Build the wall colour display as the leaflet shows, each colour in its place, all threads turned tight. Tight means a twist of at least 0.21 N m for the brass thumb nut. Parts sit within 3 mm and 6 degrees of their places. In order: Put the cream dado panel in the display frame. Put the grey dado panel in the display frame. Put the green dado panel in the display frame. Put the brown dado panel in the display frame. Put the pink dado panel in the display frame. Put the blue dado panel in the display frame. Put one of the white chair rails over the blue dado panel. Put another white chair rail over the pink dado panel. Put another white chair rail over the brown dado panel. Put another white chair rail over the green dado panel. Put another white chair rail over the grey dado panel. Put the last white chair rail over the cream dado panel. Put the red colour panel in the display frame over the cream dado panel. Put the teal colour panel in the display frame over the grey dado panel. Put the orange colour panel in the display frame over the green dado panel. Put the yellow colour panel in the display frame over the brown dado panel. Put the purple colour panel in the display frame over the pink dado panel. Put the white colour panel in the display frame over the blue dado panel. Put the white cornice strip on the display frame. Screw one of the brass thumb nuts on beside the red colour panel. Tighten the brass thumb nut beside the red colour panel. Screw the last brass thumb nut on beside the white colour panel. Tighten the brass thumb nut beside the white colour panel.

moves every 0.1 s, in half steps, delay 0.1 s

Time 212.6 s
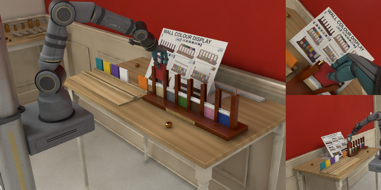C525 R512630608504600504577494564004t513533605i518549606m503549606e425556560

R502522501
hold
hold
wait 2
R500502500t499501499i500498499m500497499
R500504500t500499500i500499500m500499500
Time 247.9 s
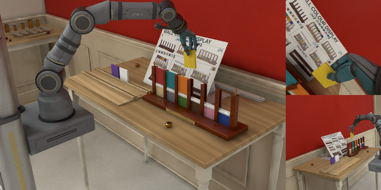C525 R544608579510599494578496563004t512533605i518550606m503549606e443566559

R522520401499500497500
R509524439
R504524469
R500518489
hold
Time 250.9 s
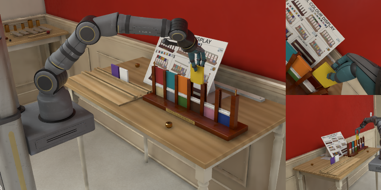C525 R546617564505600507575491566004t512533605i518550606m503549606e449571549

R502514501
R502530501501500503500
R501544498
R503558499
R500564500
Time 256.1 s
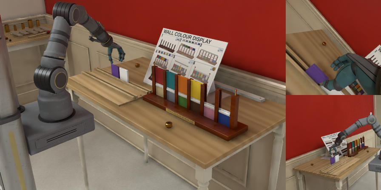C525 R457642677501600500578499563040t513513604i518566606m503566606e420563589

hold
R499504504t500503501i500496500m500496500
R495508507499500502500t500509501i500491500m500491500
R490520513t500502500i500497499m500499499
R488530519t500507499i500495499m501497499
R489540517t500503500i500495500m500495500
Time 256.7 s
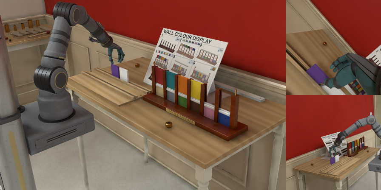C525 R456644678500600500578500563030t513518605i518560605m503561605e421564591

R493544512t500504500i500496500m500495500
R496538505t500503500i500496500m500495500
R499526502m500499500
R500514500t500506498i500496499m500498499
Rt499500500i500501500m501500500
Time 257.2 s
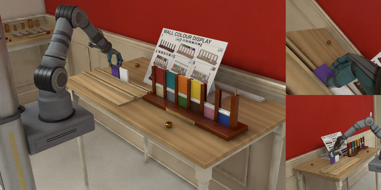C525 R455652680500600500578500563020t513523604i518555605m503556605e421567595

Rt500503500i500498500m500498500
Rt500506499i500496499m500498500
Rt500500501i500500501m500499500
Rt500504500i500497500m500497500
Ri500497500
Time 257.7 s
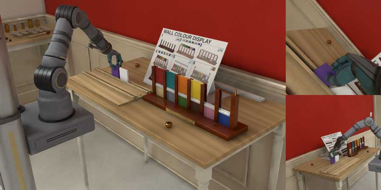C525 R455653680500600500578500563012t513528604i518552605m503554605e421567595

Rt500504500i500497500m500497500
Rt500504500i500497500m500497500
Rt500504500i500497500m500497500
Rt501505500m500497500
Rt500505500m500496500
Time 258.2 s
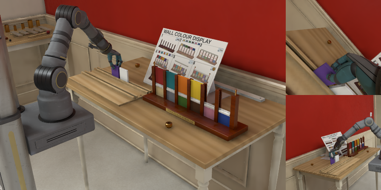C525 R455652680500600500578500563006t513531604i518549605m504550605e421567595

Rt500506499i500497500m500496499
Rt500509498m500496499
Rt499509497m500496498
hold
R501500498499502502500t499507498i500497499
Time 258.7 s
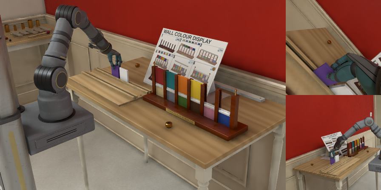C525 R455652680500600500578500563004t513532605i518549606m503549606e421567595

hold
hold
hold
R503488499
R501476498
R502464490
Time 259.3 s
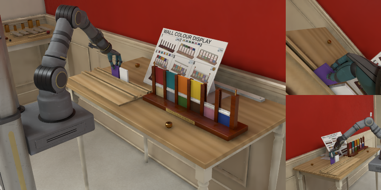C525 R455652680499600499579501562004t512532605i518549606m503549606e421567594

R501458477
R507448449501500498500
R517434425
R537418405499500497500
R560406397
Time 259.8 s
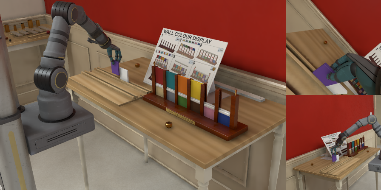C525 R456642673500600500578500562004t512532605i518549606m503549606e419561586

R582400397496500499500
R597402401497500497500
R608408405497500497500
R616414408497500497500
R621422406497500497500
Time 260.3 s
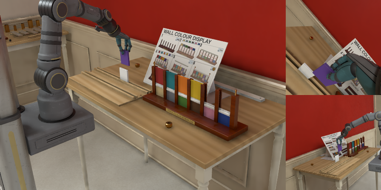C525 R473622651502600499578499562004t512532605i518549606m503549606e413554569

R621430401497500497500
R619438394498500495500
R618448387498500495500
R610460378496500494500
R605470370
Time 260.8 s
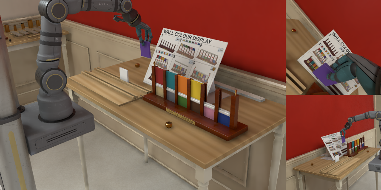C525 R498607630505600497579498562004t512532605i518549606m503549606e415554565

R594480361498500495500
R586488353498500495500
R574498346
R562506342497500497500
R550516339497500497500
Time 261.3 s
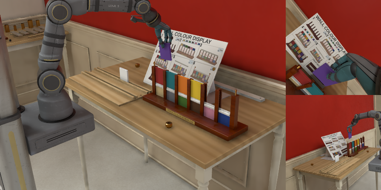C525 R519603599508600495578496562004t512532605i518549606m503549606e421555562

R541522342497500497500
R529526357497500497500
R519528376
R510526409
R504522441
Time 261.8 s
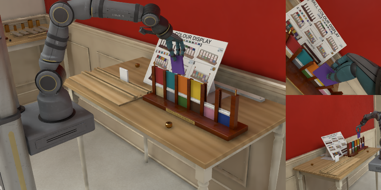C525 R527607567510599494578496562004t512532605i518549606m503549606e426557557

R500512472
R500506489
hold
hold
hold
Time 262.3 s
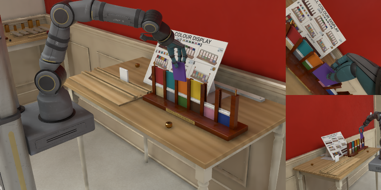C525 R527610559510599494578496562004t512532605i518549606m503549606e427557556

hold
hold
hold
R501500503
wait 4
B505493500
B514480500
R507502498500500500500 B523467500
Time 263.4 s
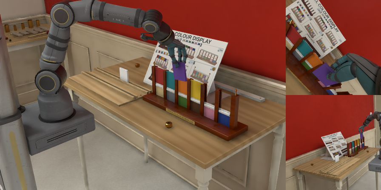C525 R530610558511599493578496562004t512532605i518549606m503549606e431557555

B528459500
B530457500
B528460500
B522469500
B513482500
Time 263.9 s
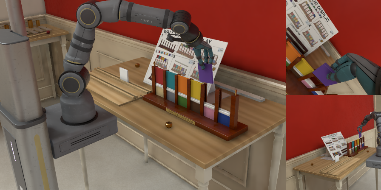C525 R554611552511599494578496562004t512532605i518549606m503549606e451557549

hold
R492496503
hold
hold
hold
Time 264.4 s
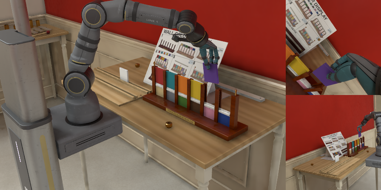C525 R557610551511599493578496562004t512532605i518549606m503549606e456557547

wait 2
R502504501499500502500
R504510501499500504500
R504514501498498506500
R506514502496498505500
R504512501496498505500
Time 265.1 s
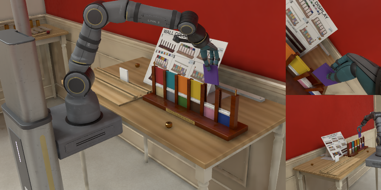C525 R557612551508599493578498563004t512532605i518549606m503549606e457557547

R503512503
R501514503
R500512504
R498508506
R499504502505500504500
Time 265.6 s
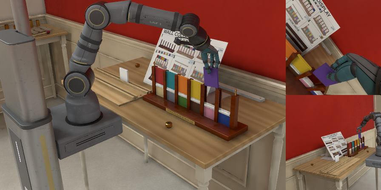C525 R557615551507599491578500563004t512532605i518549606m503549606e459558548

R503506497510500508500
R508508490513500511500
R509508488513500511500
R506506491510500508500
R504504495
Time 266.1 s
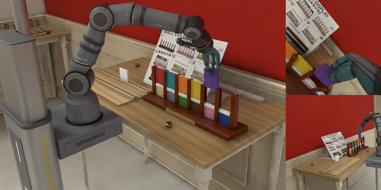C525 R558617550500600499578501563004t512532605i518549606m503548606e463560546

hold
hold
hold
R500506500502500501500
R500514500
R503530499503502503500
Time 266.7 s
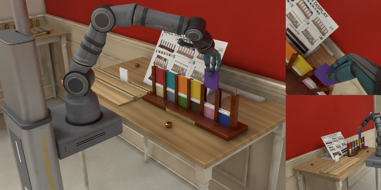C525 R558617550499600500578500563004t512532605i518549606m503548606e464561546

R503544499
R502558501
R500564500
R499558502
R500546500
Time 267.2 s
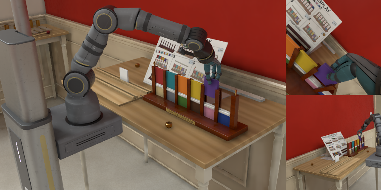C525 R558628550498600501578501562004t512532605i518549606m503548606e467562545

R500530500
R500520500
R500512500
hold
R500502500
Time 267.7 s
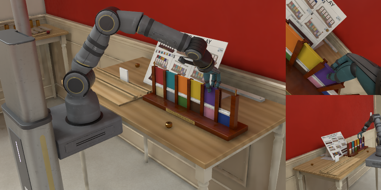C525 R558634550498600501578500562004t512532605i518549606m503548605e467563545

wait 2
Rt499502499i500499499m500498499
R500504500t499500500i500499500m500499500
R500502500t500499500i500501500m500501500
R500498500t500499500i500502500m500502500
R500484500t501498500i500503500m500503500
R499472502t500497500i500503500m500503500
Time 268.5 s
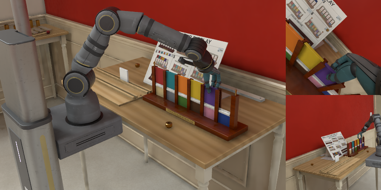C525 R558634550498600501578501562007t512530605i518550606m503550606e468563545

R494458515t500491500i500507500m500508500
R485450533t500487499i500511499m500512499
R467448567t501485499i499513499m500515499
R450456599m500509500
R437470628
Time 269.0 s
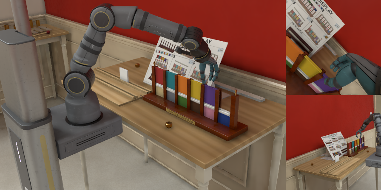C525 R555625557498600501578501562034t513516605i518563605m503564605e463560547

R433482643t500498500
R429492653
R428498654
R428504654
R427508652
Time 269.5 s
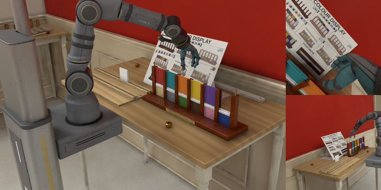C525 R538622592498600501578501562041t513513605i517566605m503566605e447554553

R422512650500500500500
R416516647
R407518642
R402520635
R394524628500500500500
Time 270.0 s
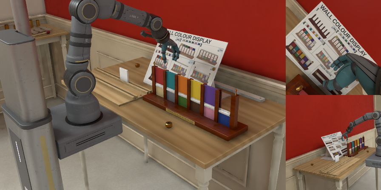C525 R519625623499600500578501562041t513513605i517566605m503566605e444554557

R388526621
R380530614
R372532606
R369536599501500498500
R368538590
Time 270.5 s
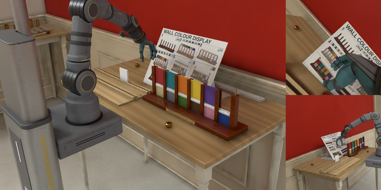C525 R495631646499600500578501563041t513513605i517566605m503566605e443555562

R378540574
R395540560
R426538540
R456530524
R481518510
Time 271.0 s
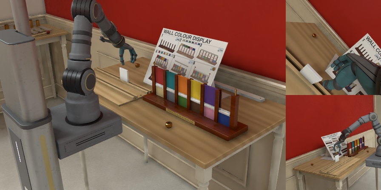C525 R472641661500600500578500563041t513513605i517566605m503566605e442558573

R493508502
hold
hold
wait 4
R503498497
hold
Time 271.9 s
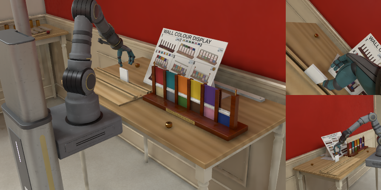C525 R471642661500600500578500563041t513513605i517566605m503566605e442558573

hold
R503500499
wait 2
R499502504t500506500i500495500m500494500
R494508509t500512500i500489500m500489500
R488520515t500504500i500496500m500496500
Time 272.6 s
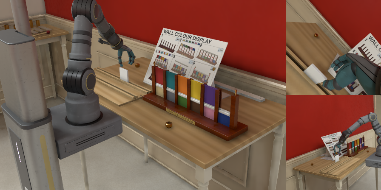C525 R471642661500600500578500563039t513514605i517565605m503565605e442558573

R484532519t500506499i500497500m500498500
R484542518t500501500i500498500m500497500
R489546513t500504500i500496500m500495500
R496540505500500500500t500503500i500495500
R499528502i500498499m500499499
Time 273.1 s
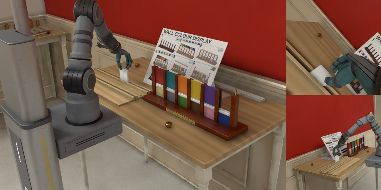C525 R468650665500600500578500563021t513522605i517557605m503556606e443561580

R500514500t500507498i500496499m500498499
Rt500501500i500499500m500499500
Rt500503499i500498500m500498500
R503500499t500505498i500496499m500497499
Rt500498500i500501500m501500500
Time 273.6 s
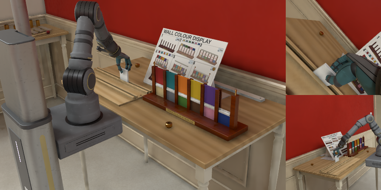C525 R467652665500600500578500563014t513527604i517553605m503554605e443562581

Rt500502501i501497500m500497500
Rt500502501i501497500m500497500
Rt500502501i501497500m500497500
Rt500503500i500497500m500497500
Rt500504500i500497500m500497500
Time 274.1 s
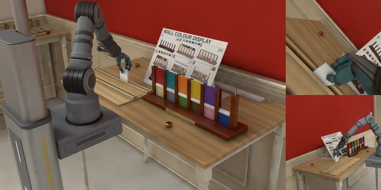C525 R467653665500600500578500563007t513530604i518549605m503549605e443562581

Rm500497500
Ri499497500m500496500
Rt500504500
Rt499505499m500496499
Rt499507499i499497500m501495498
Rt499510497m501494497
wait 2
R503488499
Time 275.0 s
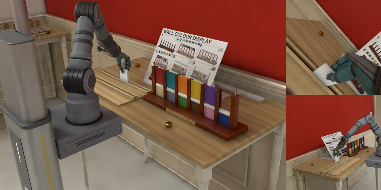C525 R467652665500600500578500563004t512531605i517548606m504547605e443562581

R503474497
R513460490
R527456481
R557456460498500499500
R584456439
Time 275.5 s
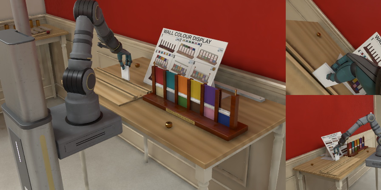C525 R470646663500600500578500563004t512531605i517548606m504547605e443560578

R610456418499500497500
R623458407499502497500
R629458401
R631458397497500497500
R630456394
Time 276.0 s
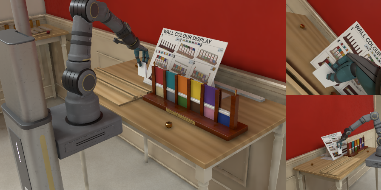C525 R497636642501600499578499562004t512531605i517548606m504547605e443555563

R627458391498500495500
R624456388498500495500
R621454384496500494500
R616452380
R611452376495500496500
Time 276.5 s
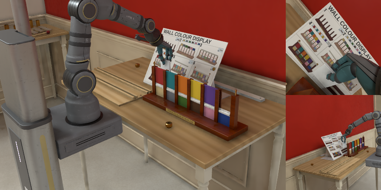C525 R521628620505600497578498562004t512531605i517548606m504547605e443554557

R604452371498500495500
R597452368498500495500
R590454364498498495500
R587456360496498494500
R583460354
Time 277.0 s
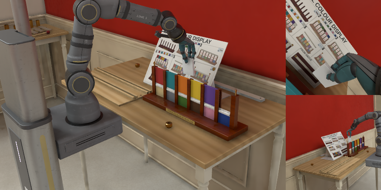C525 R543617592507600496578497562004t512531605i517548606m504547605e447554554

R578462352497500497500
R573466348497500497500
R569470347
R566476350498500495500
R561484356
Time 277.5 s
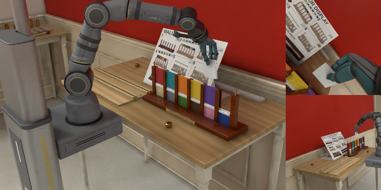C525 R560609559510599494578496563004t512531605i517548606m504547605e457557550

R550496378
R537508405
R523518442
R512522470
R504516491
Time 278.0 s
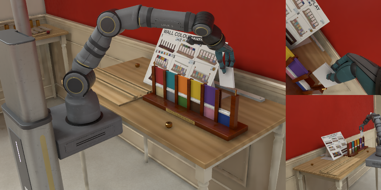C525 R569610537511599494578495563004t512531605i517548606m504547605e469564543

R501508498
hold
hold
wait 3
R500500504
hold
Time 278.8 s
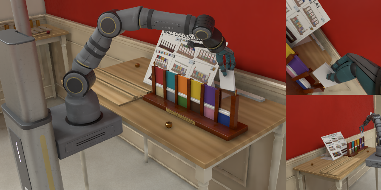C525 R569612536511599493578495563004t512531605i517548606m504547605e470564542

hold
hold
hold
R500502500499498502500
R500506500500492506500
R503510499501488509500
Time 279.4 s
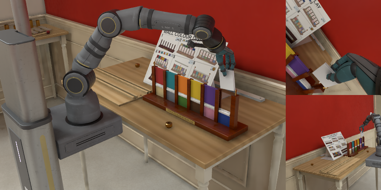C525 R569612537510599493577496564004t512531605i517548606m504547605e470565542

R504514500501490509500
R502514501
R499510504
R496506505
R499504502504500501500
